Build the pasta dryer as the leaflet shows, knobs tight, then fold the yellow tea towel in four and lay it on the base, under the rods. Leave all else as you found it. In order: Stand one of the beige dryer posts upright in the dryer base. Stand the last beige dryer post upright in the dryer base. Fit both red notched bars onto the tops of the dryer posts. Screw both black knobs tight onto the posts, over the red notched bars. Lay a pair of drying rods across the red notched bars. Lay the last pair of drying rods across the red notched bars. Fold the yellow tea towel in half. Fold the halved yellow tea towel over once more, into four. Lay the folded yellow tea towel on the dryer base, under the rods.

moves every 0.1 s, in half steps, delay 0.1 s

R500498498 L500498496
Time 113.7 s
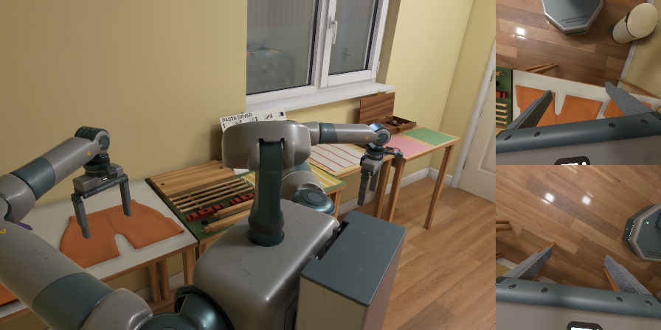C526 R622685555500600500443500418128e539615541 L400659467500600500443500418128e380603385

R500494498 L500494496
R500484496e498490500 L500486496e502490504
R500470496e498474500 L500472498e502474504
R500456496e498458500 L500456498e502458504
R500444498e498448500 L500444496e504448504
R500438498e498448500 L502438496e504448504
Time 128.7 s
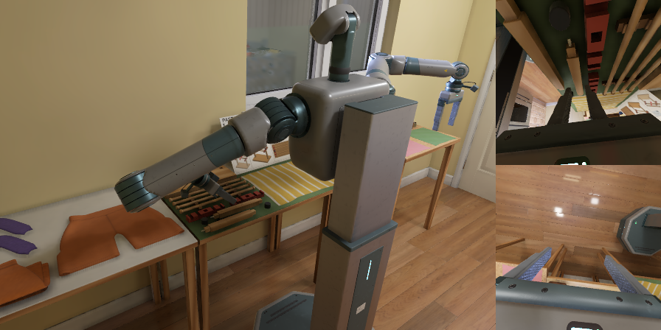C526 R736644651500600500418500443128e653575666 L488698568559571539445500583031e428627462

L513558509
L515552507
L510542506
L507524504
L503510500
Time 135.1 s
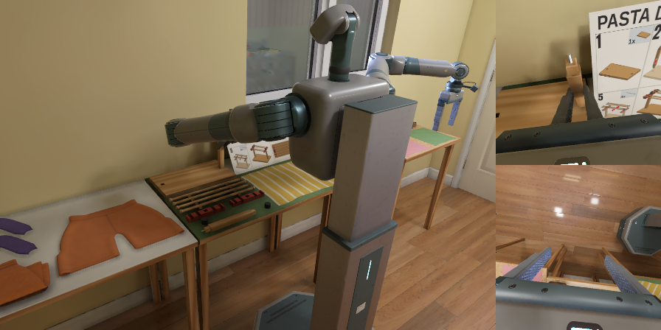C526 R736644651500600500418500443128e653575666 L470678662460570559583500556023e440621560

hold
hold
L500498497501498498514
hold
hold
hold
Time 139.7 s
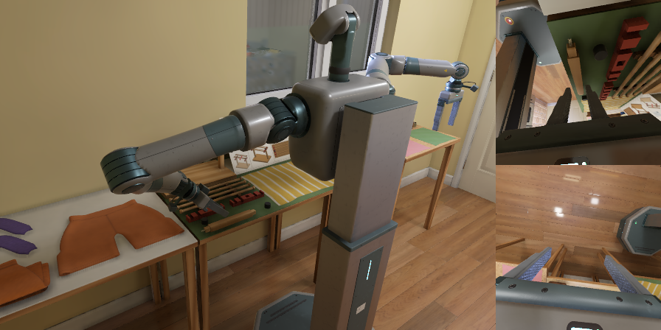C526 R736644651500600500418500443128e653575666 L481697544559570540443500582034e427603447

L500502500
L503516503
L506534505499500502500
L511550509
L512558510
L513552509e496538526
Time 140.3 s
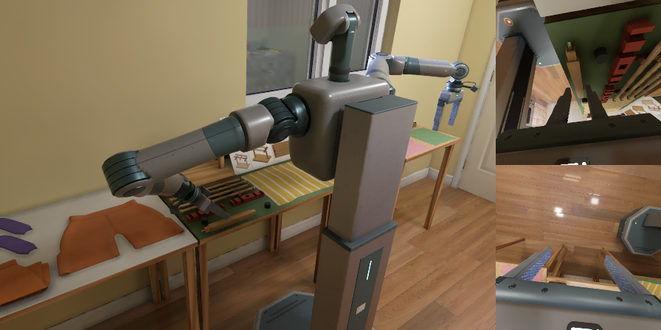C526 R736644651500600500418500443128e653575666 L481700545558571540444500583034e427607449

L510540506e497528521
L506522502
hold
L501502498
hold
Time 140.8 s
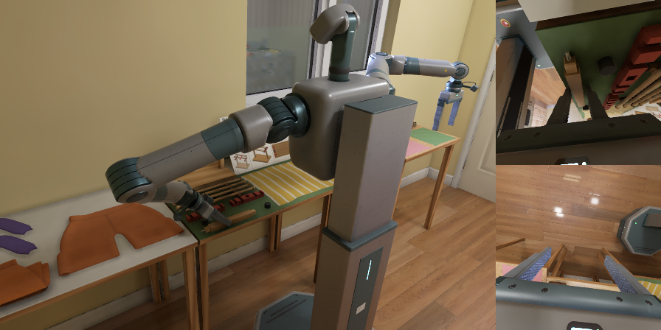C526 R736644651500600500418500443128e653575666 L484710547558571540444500583034e427613452

hold
L500498497500500500466
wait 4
L500500500
hold
hold
hold
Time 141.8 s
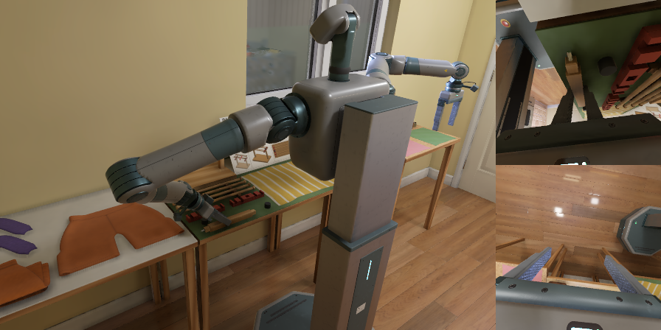C526 R736644651500600500418500443128e653575666 L484710547558571540444500583023e427613452

L498474499500500503500
L496446502500504506500
L487422512503510515500
L479412524505518525500
L472412534507524532500
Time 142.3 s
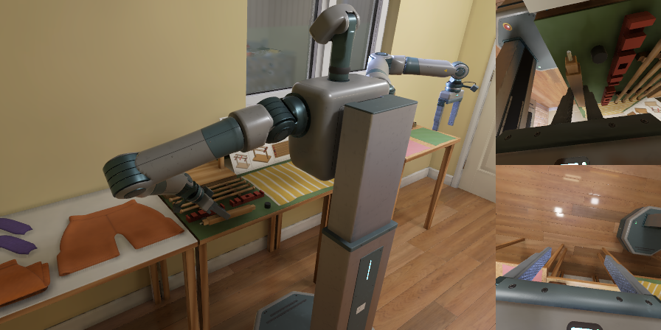C526 R736644651500600500418500443128e653575666 L482701548555574538446497584023e426609451

L468414538509528536500
L465418541507528538500
L461420543509528539500
L454424548507528538500
L446428551507528538500
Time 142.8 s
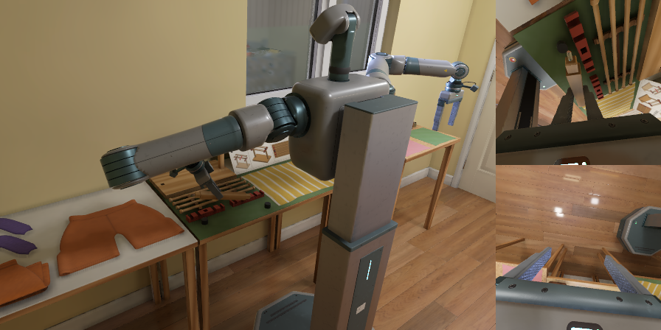C526 R736644651500600500418500443128e653575666 L475683557540586532468480593023e424605455

L435432558507528538500
L426436563509528539500
L418440569509528539500
L414444571508528541500
L412446572508528541500e480496573
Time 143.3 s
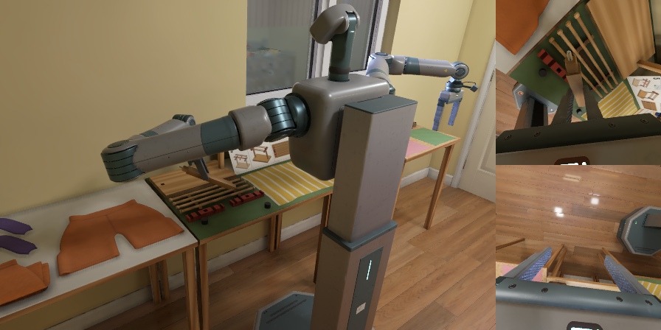C526 R736644651500600500418500443128e653575666 L460669570521593531495470595023e419606467

L411448571508528541500
L411454571509528539500
L411458571509528539500
L411466571509528539500
L409470570508528541500
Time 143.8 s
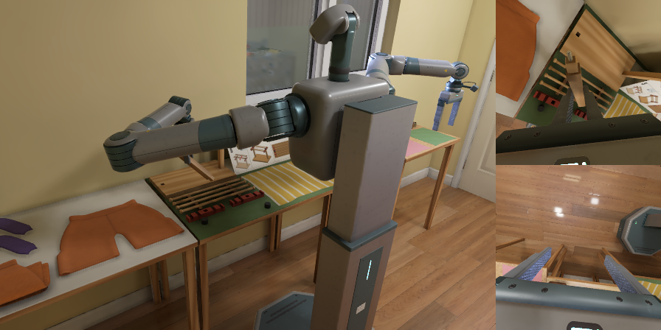C526 R736644651500600500418500443128e654575666 L441660586501594533525467591023e416606481

L410472568508528541500
L412474567508528541500
L417478566509528539500
L421484562509528539500
L428490557510528540500
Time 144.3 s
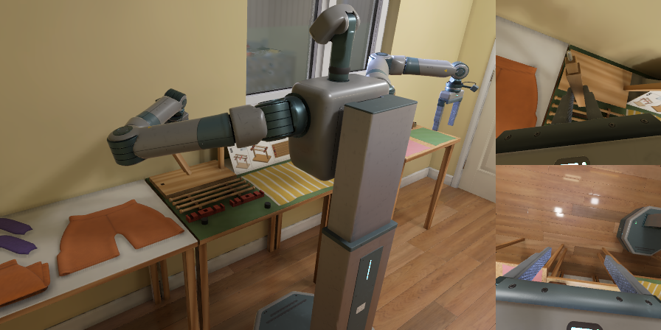C526 R736644651500600500418500443128e654575666 L422654601481590540552474581023e415605491

L433496554510528540500
L440502549509528539500
L446506546509528539500
L454516539507528538500
L463528531507524535500
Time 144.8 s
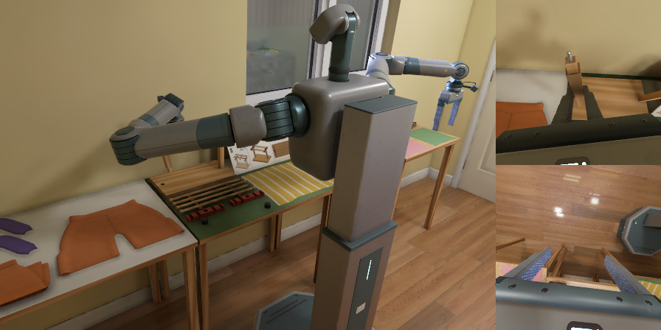C526 R736644651500600500418500443128e654575666 L408654613466579551574489567023e415607495

L478538520507520529500
L490538512506514521500
L497526503
L498512499502504504500
L500502497
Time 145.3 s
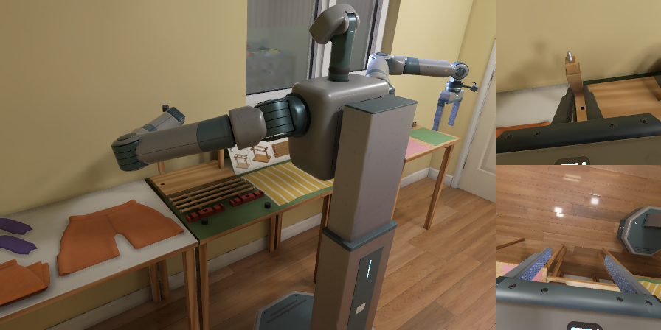C526 R736644651500600500418500443128e654575666 L404661617460571558582500557023e416612494

hold
hold
L501510496502500501500
L500524494
L501538493
L500540494502500501500
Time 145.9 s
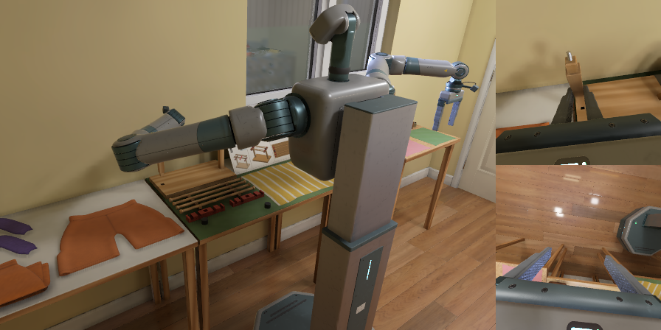C526 R736644651500600500418500443128e654575666 L404663617460571558582500557023e416613494

L501540496
L500538497
L501536498
L500536497
L500536497
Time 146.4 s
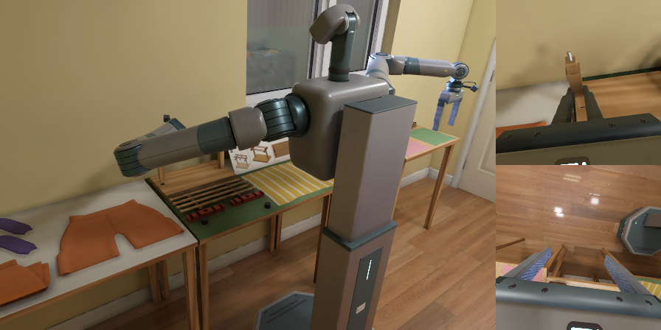C526 R736644651500600500418500443128e654575666 L404672617459570558582500557023e418617494

L500536497
L500526497
hold
L500502497
hold
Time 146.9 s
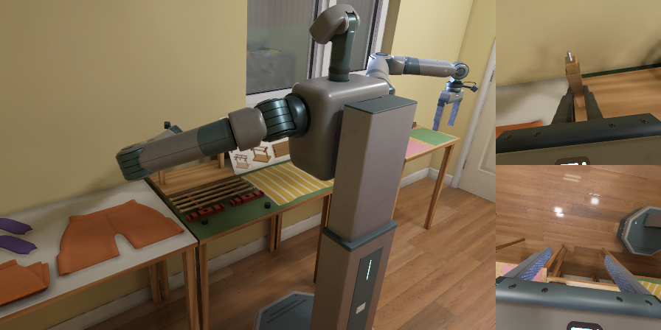C526 R736644651500600500418500443128e654575666 L404678617459570559582500557023e418620494

L500502497
hold
hold
L500498497500500500500
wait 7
R480504512505496494500 L500498497500500500514
R458512525513490488493
R430522545520482480500
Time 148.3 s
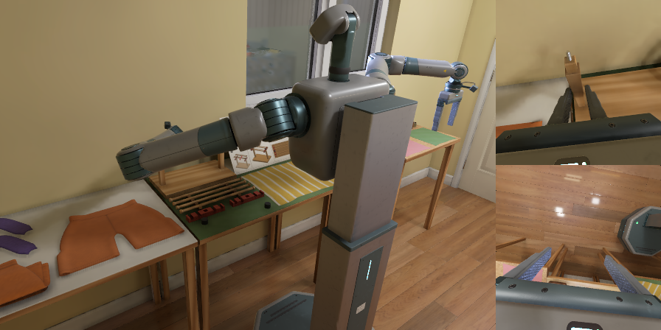C526 R735645652502600501419502442124e653575667 L404678617459570559582500557037e418620494

R412526554525478474496
R400528562525476471500
R397528562527474471495 L501496496
R397530562527474471500 L510482485500498497500
R400530562527474471496 L520468473500494494500
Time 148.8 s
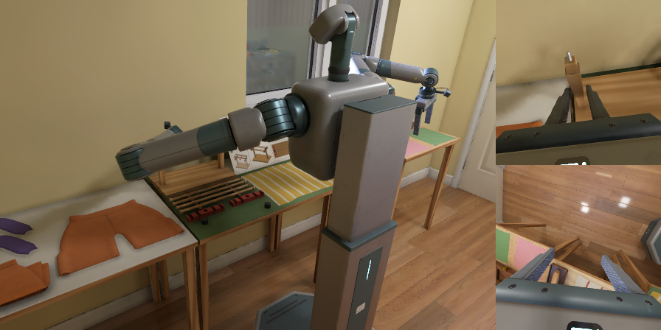C526 R716651665519596521433529432112e625575672 L404678617459570559582500557037e418620494

R399528564527476471500e343588493 L531454461500486484500
R397526562527476471495e339642476 L537454453499478476500
R393528564527474471500e337688454 L543470450499472470500
R390528564529472472495e347706427 L550490451497468469500
R386528560529472475500e357708400 L556510450496466468500
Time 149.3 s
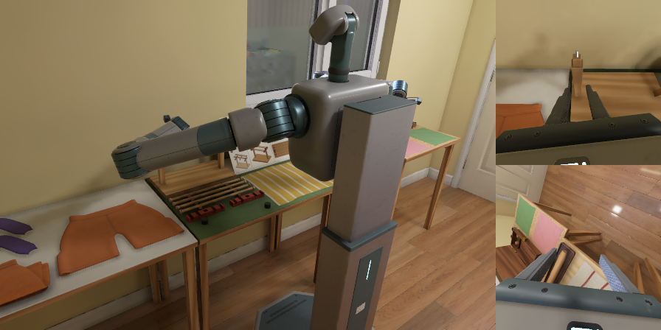C526 R693657679534583545455556430098e592596669 L411671608462576553573489568037e417616490

R381528554529470478494e372702376 L560522448495464469500
R373526544527470481500e387688354 L564526449495464469500
R367524536524468487494e406674342 L566528451495464469500
R363524525521468491500e427656333 L566530451495464469500
R368522516518468494500e451638335 L561528452495466472500
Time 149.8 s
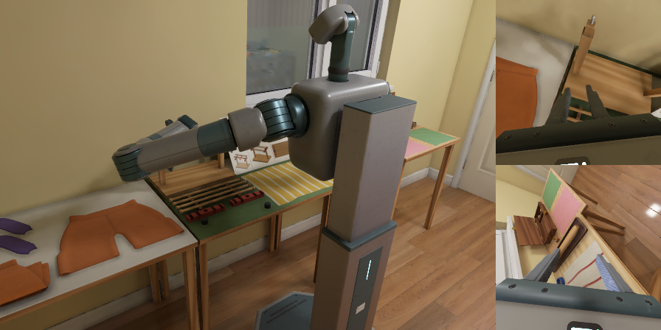C526 R666663690533567566480574436086e565638643 L424676598468585541549477584037e418618489

R407516508513478498500e486614368 L544518467497476482500
R452508504e521594407 L526508482498486490500
Re546580439
R502500504502498501500e559572453
Re564568455
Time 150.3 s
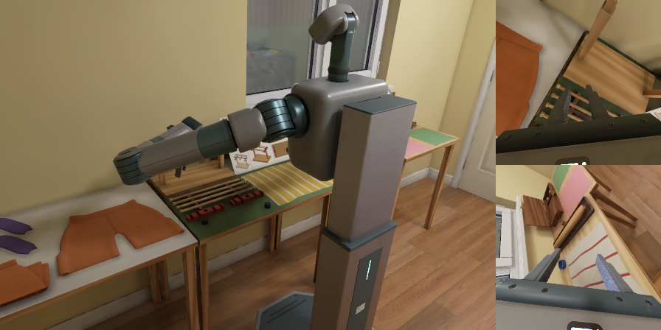C526 R651665691526562574489578439086e563662617 L431679592472589536534474591037e419620489

R503498500e567564455
Re572562456
Re574558456
Re579554457
Re583550458
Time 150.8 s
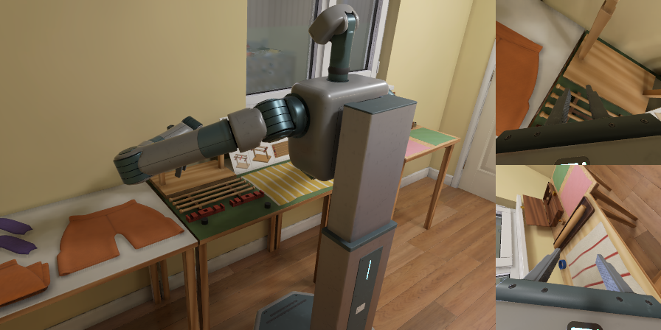C526 R651665691526562574489578439086e577676608 L431679592472589535534474591037e419620489

Re587546459
Re592542460
R501500498500498500494e593536461
R472504499502492501500e572530456 L515504489498492496500
R428508502505484504494e531522445 L536514473496480486500
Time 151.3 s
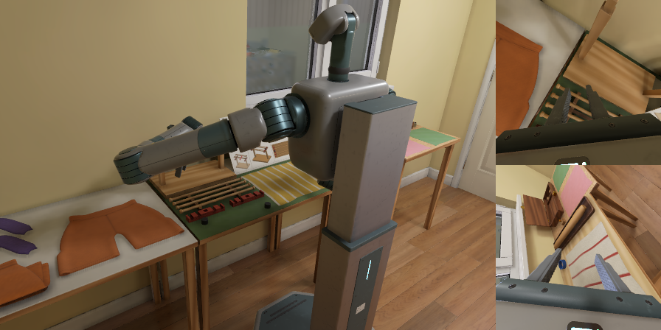C526 R651665691526562574489578439080e596686599 L431679592472589535533474591037e419620489

R385512505505476507500e484512445 L553522459494470479500
R363514507504472508494e454502453 L561526452494462476500
R354512505502470510500e442496464 L564528449491460477500
R355512500500470513494e438492471 L567528449491460477500
R355508495497472516500e464496475 L568528450490460478500
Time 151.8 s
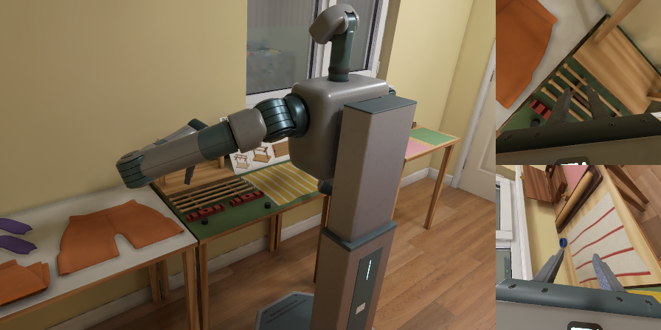C526 R629668692512561578495579439068e595688588 L440684585478594527510475596037e420624490

R356508488494472519494e480498478 L568526450490460478500
R356508478492472519500e503504479 L566526451488460480500
R358510469490470521495e510506482 L566526451488458480500
R359510462488472521500e513506485 L566526451487458481500
R363510454487472518495e517508486 L567528452487458481500
